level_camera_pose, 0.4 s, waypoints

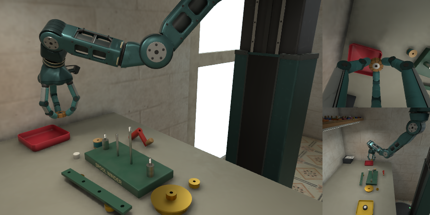R -318 245 713, 0 100 0, 60 0 -80, 31, tips 0 -24 152, 20 12 151, -20 12 151. Base. Camera 340, 0 31 95, 100 0 0
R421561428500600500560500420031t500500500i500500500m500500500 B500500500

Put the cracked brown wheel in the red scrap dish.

R410569429500600500564500423016t500508497i488495495m513493494
